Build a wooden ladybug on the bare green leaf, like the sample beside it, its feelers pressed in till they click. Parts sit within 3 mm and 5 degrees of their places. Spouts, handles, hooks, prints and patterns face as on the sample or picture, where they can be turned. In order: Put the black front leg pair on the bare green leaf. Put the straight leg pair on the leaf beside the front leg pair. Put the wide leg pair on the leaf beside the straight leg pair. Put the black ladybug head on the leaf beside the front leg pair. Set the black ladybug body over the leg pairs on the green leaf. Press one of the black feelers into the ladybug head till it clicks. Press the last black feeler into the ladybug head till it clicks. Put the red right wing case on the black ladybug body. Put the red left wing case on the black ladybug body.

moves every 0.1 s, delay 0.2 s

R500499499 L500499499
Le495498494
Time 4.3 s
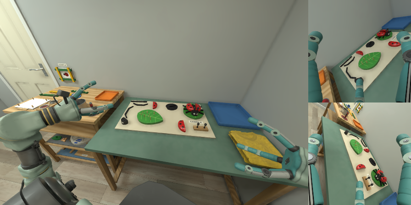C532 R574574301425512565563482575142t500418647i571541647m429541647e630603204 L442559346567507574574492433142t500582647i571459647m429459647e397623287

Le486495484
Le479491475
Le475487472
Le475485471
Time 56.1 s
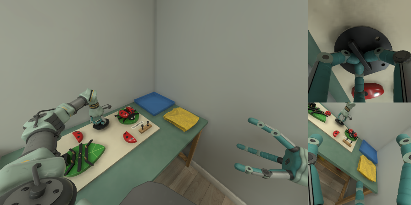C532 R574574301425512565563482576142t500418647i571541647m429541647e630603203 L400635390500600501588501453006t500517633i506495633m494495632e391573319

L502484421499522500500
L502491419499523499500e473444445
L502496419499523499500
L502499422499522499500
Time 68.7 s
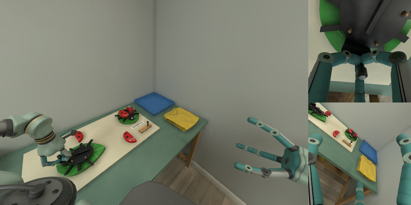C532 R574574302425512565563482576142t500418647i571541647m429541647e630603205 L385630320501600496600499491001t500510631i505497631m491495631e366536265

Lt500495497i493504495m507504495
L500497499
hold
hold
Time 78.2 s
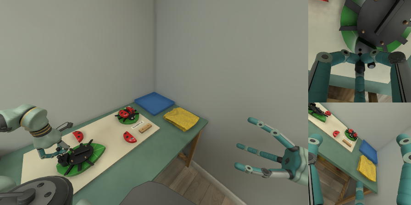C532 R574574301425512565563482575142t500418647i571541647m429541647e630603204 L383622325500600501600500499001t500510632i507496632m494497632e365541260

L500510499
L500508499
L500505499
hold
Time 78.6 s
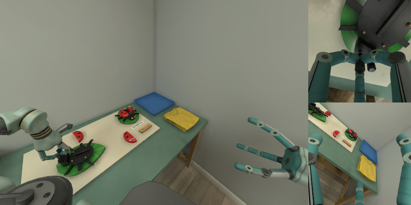C532 R574574301425512565563482575142t500418647i571541647m429541647e630603204 L383625325500600502600500502001t500510632i507496632m494497632e365542260

hold
hold
L500503499e499506501
L500508499
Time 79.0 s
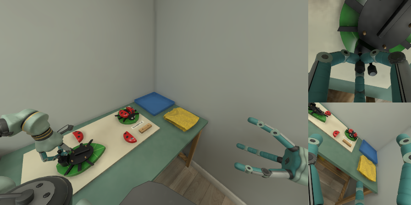C532 R574574301425512565563482575142t500418647i571541647m429541647e630603204 L382627325499600502600500502001t500510632i507496632m494497632e365542260

L500514499
L500516499
L500519499
L500520499
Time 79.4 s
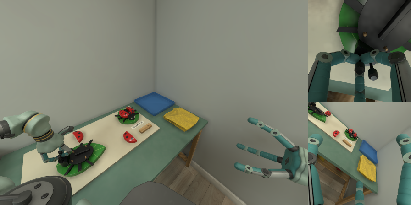C532 R574574302425512565563482575142t500418647i571541647m429541647e630603205 L382629325499600503600500503001t500510631i508495632m494497632e364544261

L500520499
L500522499
L499522499
L499520499
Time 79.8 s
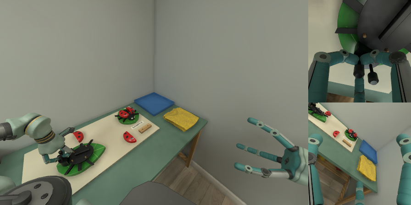C532 R574574302425511565563482575142t500418647i571541647m429541647e629603206 L382631326499600504600501503002t500509629i508494629m494496629e363545262

L499515499
L499509499
L499503499
L500497499
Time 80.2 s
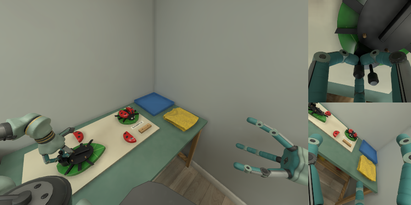C532 R573574302425512565563482575142t500418647i571541647m429541647e629603206 L381631326499600504600501503002t500510629i508494629m494496629e363545263

L500495499
L500494499
Lt500494497m508505494e499502497
hold
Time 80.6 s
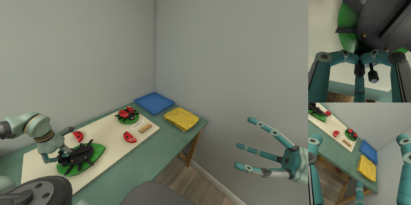C532 R574574302425512565563482575142t500418647i571541647m429541647e631603204 L383630325499600502600501502001t500510632i508495632m495497632e364544261

hold
hold
hold
L500500499t500495497i493504495m506504495
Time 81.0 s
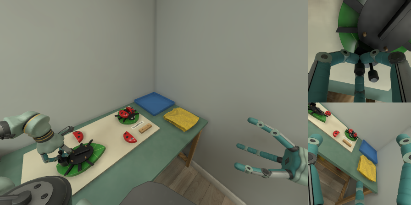C532 R574574301425512565563482575142t500418647i571541647m429541647e630603204 L382629324500600502600500503001t500510632i508495632m495497632e364545260

L500502499t500498499i497502498m502501498
Lt500501500i501500500m499500500
Lt500502500i502499500m498499500
L501497499t500504500i503498500m497498500
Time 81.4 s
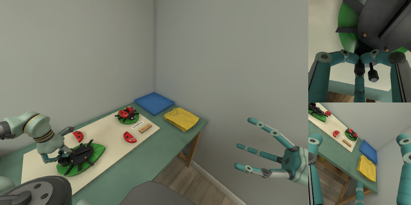C532 R574574301425512565563482575142t500418647i571541647m429541647e630603204 L382630324499600502600500502001t500510632i508495632m495497632e364545260

L501493499t500505500i504498500m496498500
L501484499t500512501i511494500m487492500
L500474499t500518501i517491501m481489501
L500465499t500518506i520489508m477487508
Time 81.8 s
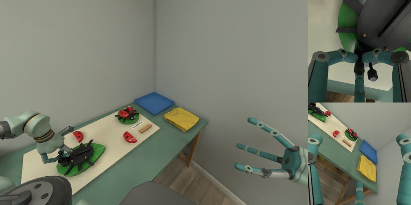C532 R574574301425512565563482575142t500418647i571541647m429541647e630603204 L383629324499600502600500502010t500515632i512493632m491495632e364545260

L503461500500501500500t500514507
L512465504500505500500
L524474511501511499500e501497511
L541489520501520499500e501506529
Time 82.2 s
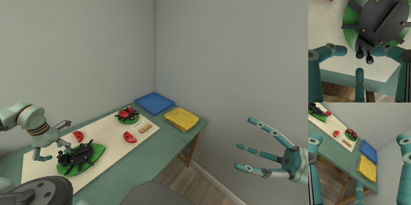C532 R574574301425512565563482575142t500418647i571541647m429541647e630603204 L383618325499600502600501502056t500535639i531482639m469482639e365540258

L555502528502527499500t500501500e502514545
L566512532502532499500e505520558
L571518534502534499500
L574521535503535499500t500501500
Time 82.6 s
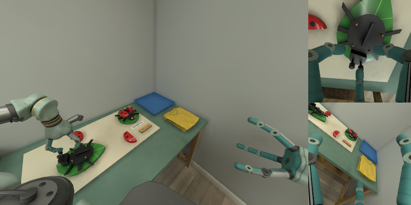C532 R574574302425512565563482575142t500418647i571541647m429541647e630603204 L398614332501600504597500477060t500537640i533481640m467481640e366540266

L574521535503535499500
L574521535504536500500
L573521535504536500500
L572521535504535500500
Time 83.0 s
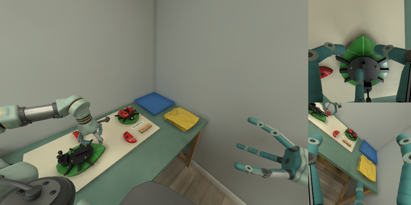C532 R574574301425512565563482575142t500418647i571541647m429541647e630603204 L423622345504600505579500439060t500538640i533481640m467481640e370550290

L569521533504532500500
L557519527504527500500
L542516519503520500500
L524511511502512500500
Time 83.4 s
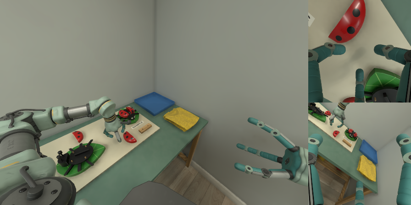C532 R574574301425512565563482575142t500418647i571541647m429541647e630603204 L448630357506600507548504412061t500538640i533481640m467481640e383566312

L511506504
L503502501
hold
hold
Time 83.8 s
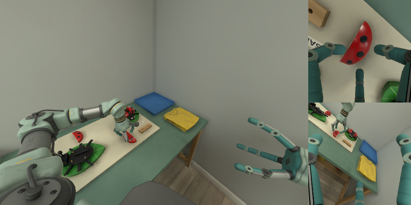C532 R574574301425512565563482575142t500418647i571541647m429541647e630603204 L456634361507599509535506407061t500538640i533481640m467481640e391572320

hold
L500499499
L500501499
L499509499e501500501
L499518499
L499520499
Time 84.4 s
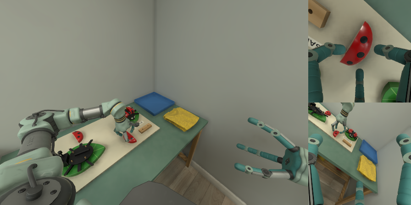C532 R574574301425512565563482575142t500418647i571541647m429541647e630603204 L456634361507599509535506407061t500538640i533481640m467481640e391572320

L500516499
L500509499
hold
hold
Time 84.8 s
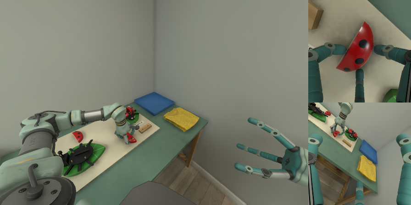C532 R574574301425512565563482575142t500418647i571541647m429541647e630603204 L456641361507599509535506407061t500538640i533481640m467481640e392574320

hold
hold
L500502499t500496497i496502494m505503494
L500503499t500495494
L500503499i496502494m504503494
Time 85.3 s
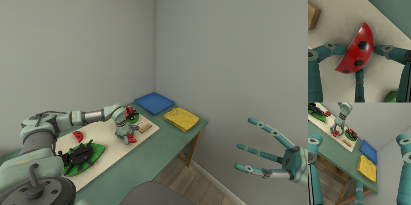C532 R574574301425512565563482575142t500418647i571541647m429541647e630603204 L456641361507599508535505407060t500538640i533481640m467481640e392574321

L500503500501500500500t500498500i499501501m501500501
L500501499t500499504i495503501m504501501
Lt500499504i493504500m506502501
Lt500498502i492505496m507503497
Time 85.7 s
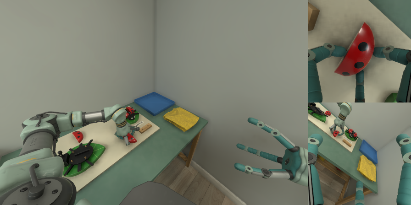C532 R574574301425512565563482576142t500418647i571541647m429541647e630603204 L456643361507599509535506407054t500534635i531482636m470483635e392574320

Lt500498500i492504496
Lm506502497
L499502500
L499499500
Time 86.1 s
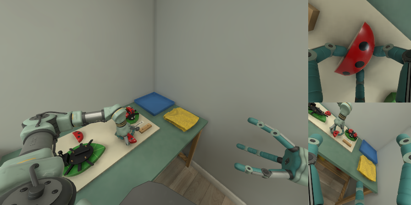C532 R574574301425512565563482575142t500418647i571541647m429541647e630603204 L456642361507599508535505407052t500534637i530483636m471484636e392574321

L497496498501499500500
L490486492501495500500
L480475484500489500500t500497499i493503498m507500498
L465464471500479500500
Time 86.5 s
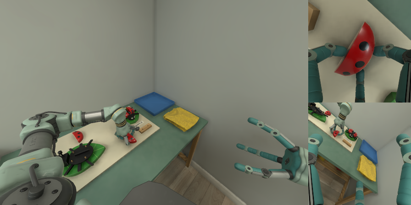C532 R574574301425512565563482576142t500418647i571541647m429541647e630603204 L456642361507599509536505407053t500535638i530483636m471484635e392574320

L453460461499472501500
L444465453499467501500
L441474450499464501500
L440485449500463500500
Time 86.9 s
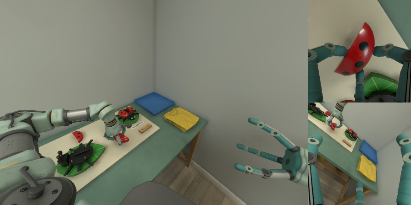C532 R574574301425512565563482576142t500418647i571541647m429541647e630603204 L443630351505599510558505419053t500534637i531483636m471484636e382566311

L440492450500463500500e473457432
L441496450500464500500e480462432
L444499453500466500500e485469433
L454502461501472500500e491477445
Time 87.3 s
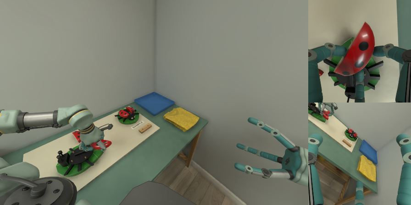C532 R574574301425512565563482576142t500418647i571541647m429541647e630603204 L422625334500599511587506451053t500534637i531483636m471484636e370549289

L466506470501479500500e496487461
L480506482501487500500
L490506491
hold
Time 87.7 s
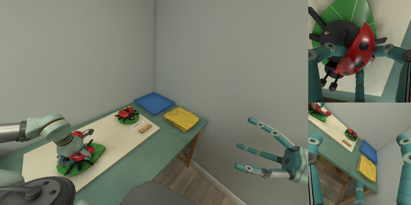C532 R574574301425512565563482575142t500418647i571541647m429541647e630603204 L407627322496599511598506482053t500534637i531483636m471484636e366540269

hold
hold
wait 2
L500499499
L500502499501500500500
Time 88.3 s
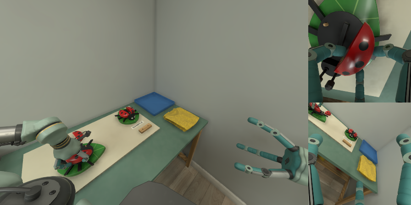C532 R574574301425512565563482575142t500418647i571541647m429541647e630603204 L405628320496599511599506485053t500534637i531483636m471484636e366539266

L499504499501499500500
L500507499
L500508500
L500507499
L500504499i492502497m507500498
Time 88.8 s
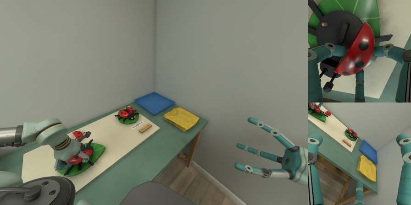C532 R574574301425512565563482575142t500418647i571541647m429541647e630603204 L405630320496599512599506486053t500534637i531483636m471484636e366540266

L500501499
L500500499
hold
hold
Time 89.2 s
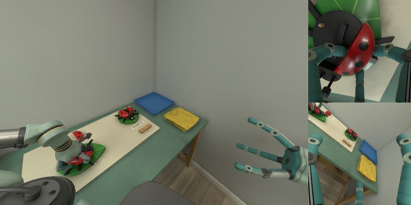C532 R574574301425512565563482575142t500418647i571541647m429541647e630603204 L405632320496599512599506486053t500534637i531483636m471484636e366541267

hold
L500498499t500498499i494502499m505500498
L500495499t500499500i498501500m502500500
L500493499t500501501i501500501m499500501
L500490499t500502503i502499503m498499503
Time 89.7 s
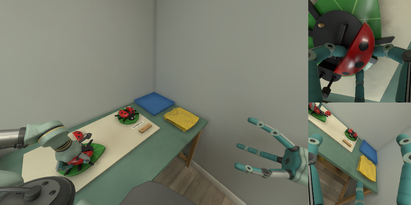C532 R574574301425512565563482575142t500418647i571541647m429541647e630603204 L405632320496599512599506486053t500534637i531483636m471483636e365541268

L500483499t500503504i502499504m497498504
L500475499
L499470501500498500500t500502501
L497470504500494499500e501495492
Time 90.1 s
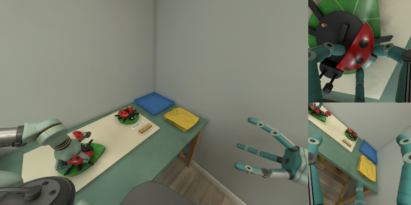C532 R574574301425512565563482575142t500418647i571541647m429541647e630603204 L405629320496599512599506486058t500536640i533481639m469482638e366539266

L491477512499485498500e500501499
L486485521499475498500e499507509
L480493530498465497500m499499500
L477497535498458497500
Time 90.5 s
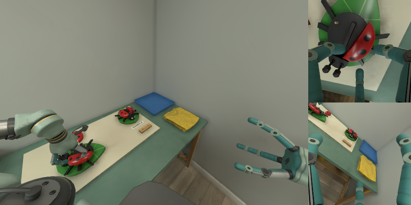C532 R574574301425512565563482575142t500418647i571541647m429541647e630603204 L404620322496599512600505493060t500538641i534481640m467481640e366537263

L475499537498454497500
L475499538498453498500
L475498538498453499500e504517532
L475498538498454500500
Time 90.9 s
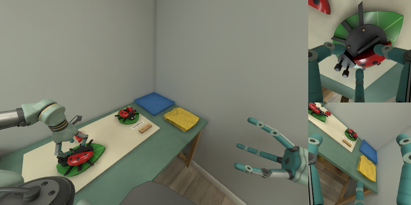C532 R574574301425512565563482575142t500418647i571541647m429541647e630603204 L396619333495600507592502539061t500538641i534481640m467481640e366541270

L475499538498454501500
L475500538498454501500
L475505538499453502500
L474511538499454503500
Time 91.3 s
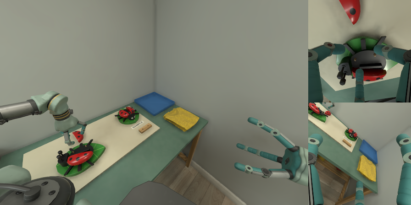C532 R574574301425512565563482575142t500418647i571541647m429541647e630603204 L388618347495600500557503582061t500538641i534481640m466481640e368546281

L475520537499455503500
L476527535499457504500
L481530528499464504500
L486528520500473503500
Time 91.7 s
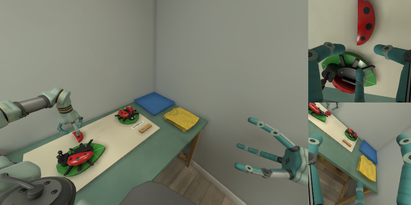C532 R574574301425512565563482575142t500418647i571541647m429541647e630603204 L379622360494600495505505600061t500538641i534481640m466481640e372553294

L492520511500485502500
L496511505501493501500
L499504501501498501500
hold
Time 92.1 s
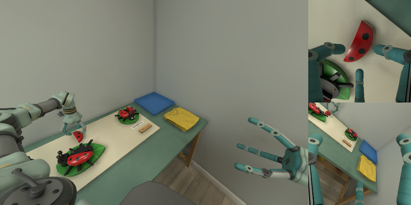C532 R574574301425512565563482575142t500418647i571541647m429541647e630603204 L373632369493599491468506595061t500538641i534481640m466481640e377560304

hold
hold
L500499499
L500501499
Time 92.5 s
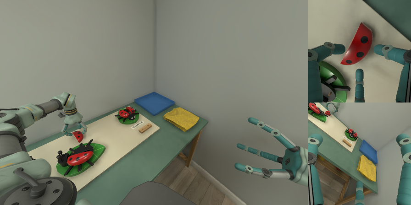C532 R574574301425512565563482575142t500418647i571541647m429541647e630603204 L373634369493599492467506594061t500538641i534481640m466481640e378561305

L500509498
L501517498
L501520498
L501516499
L500509499
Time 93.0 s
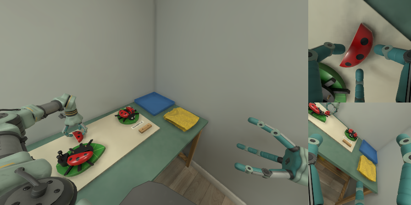C532 R574574301425512565563482575142t500418647i571541647m429541647e630603204 L372637369493599491467506594061t500538641i534481640m466481640e378562306

hold
Lt500501500
hold
hold
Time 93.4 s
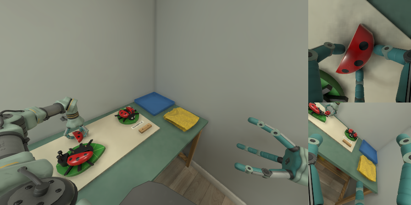C532 R574574301425512565563482575142t500418647i571541647m429541647e630603204 L372641369493599492467505594061t500537640i534481640m466481640e379563306

L500501499t500497496i495502494m505503494
L500502499t500496494
L501503498t500496495i496502494m505503494
L501502498t500498500i499501501m501500501
Lt500499504i495503501m504502501
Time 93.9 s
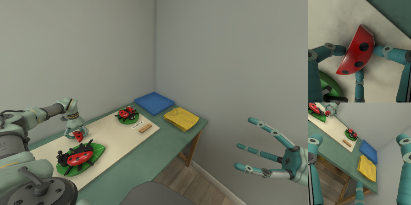C532 R574574301425512565563482576142t500418647i571541647m429541647e630603204 L372642370493599492467505594055t500536637i531482636m470483636e379563306

Lt500498503i493504500m505502501
L500501498499500500500t500497502i492504497m506503498
Lt500495499m506502497
hold
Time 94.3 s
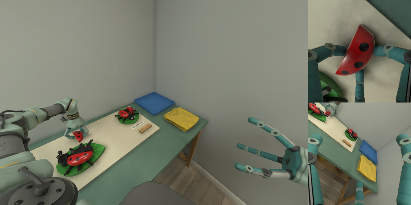C532 R574574301425512565563482575142t500418647i571541647m429541647e630603204 L372642370492599492467505594054t500536638i531483637m471484636e378563307

Lt500496499i494503497
L501500497
L502496496499498500500
L505486492499493500500
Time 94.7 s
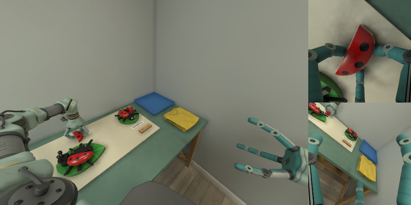C532 R574574301425512565563482575142t500418647i571541647m429541647e630603204 L372642370492599492467505594053t500535637i530483636m471484636e379563307

L508475487500486500500
L514463479501475500500m505500498
L520459472502465499500
L525463467502459499500
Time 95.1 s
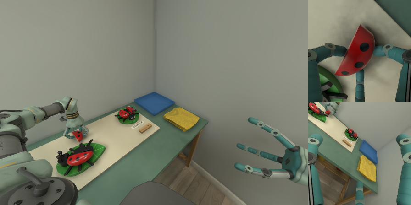C532 R574574301425512565563482576142t500418647i571541647m429541647e631603204 L374639368493599491460505591053t500535638i531483636m471485635e378561304

L526471465501456499500e486482471
L526483464500454499500e488488473
L526491464499454499500
L526497464499455499500
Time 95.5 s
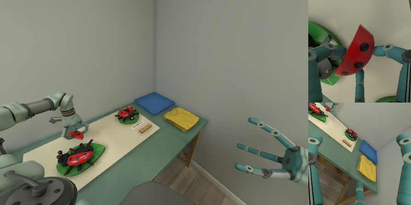C532 R574574301425512565563482575142t500418647i571541647m429541647e630603204 L381627358497600492424504565053t500534638i531483636m471484635e372553295

L525499466498457499500
L520503472498464499500
L515507479498473499500
L509508487499484499500
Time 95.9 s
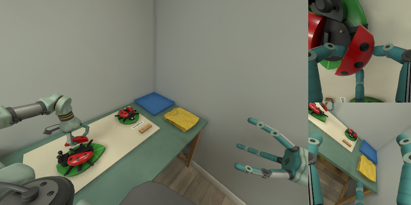C532 R574574301425512565563482576142t500418647i571541647m429541647e630603204 L390625346503600491401504517053t500534638i531483636m471484635e369550285

L505507493500492499500t500496498i494504498m505499499
hold
hold
hold
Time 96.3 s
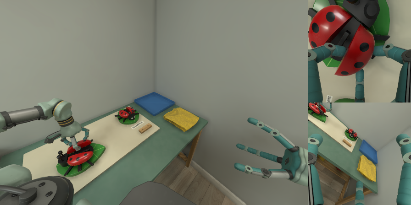C532 R574574301425512565563482576142t500418647i571541647m429541647e630603204 L395628340506599491401506492053t500534638i531483636m471484635e368549282

hold
L500498499498499500500
L500499500497499500500
L500502500497498500500
L500504500497498500500
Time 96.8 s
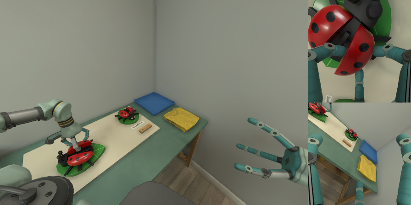C532 R574574301425512565563482575142t500418647i571541647m429541647e630603204 L395629340507599491401506491053t500534637i531483636m472483635e368549282

L499507499
L499508498
L500507498
L500504499500500500500
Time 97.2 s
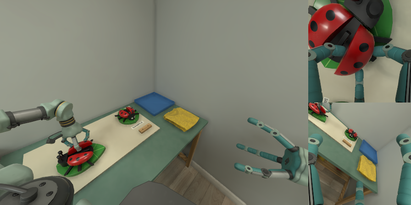C532 R574574301425512565563482575142t500418647i571541647m429541647e630603204 L394630341507599487401506488053t500534637i531483636m472483635e368550285

hold
hold
hold
L501497499t500498499i495503498m503501499
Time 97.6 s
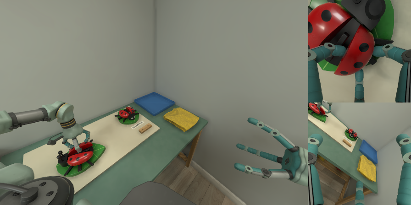C532 R574574301425512565563482575142t500418647i571541647m429541647e630603204 L394632340507599487401506488053t500534637i531483636m472483635e368551285

L501495499t500499500i498501500m501500500
L501492499t500501501i501500501m499500501
L500487499t500502503i502499503m498499503
L500473499t500502503i503499504m497498504
L501458499t500503505i503498506m496497506e498495492
